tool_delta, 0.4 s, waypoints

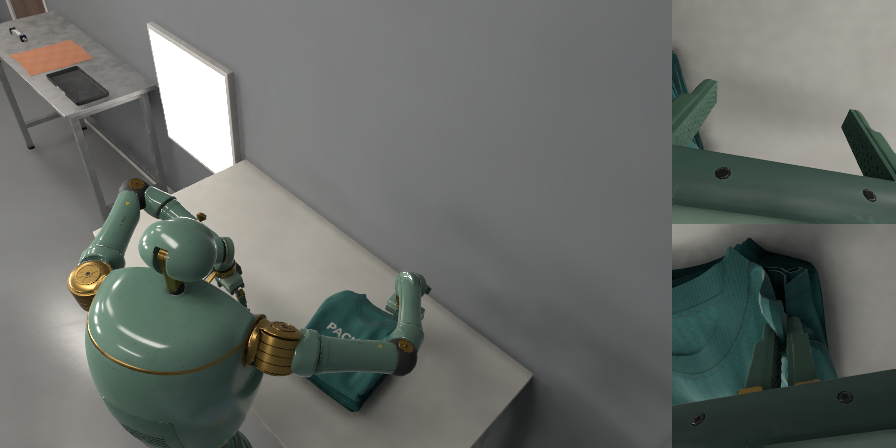R 281 1395 1023, 0 100 0, 80 0 -60, 7. L -250 1287 1048, 8 99 8, -67 0 74, 109. Base. Camera 1496, 4 68 73, 100 -5 0

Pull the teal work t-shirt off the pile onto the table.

R499500470500500502501 L499502500500500502500 B500500500
